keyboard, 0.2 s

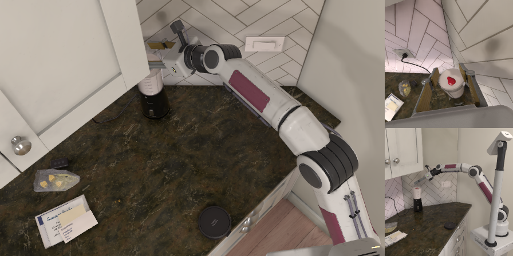R -156 970 737, -73 50 46, 53 0 85, 59. Camera 1291, -3 89 46, 100 3 0

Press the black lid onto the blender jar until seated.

> d2 r2 s2
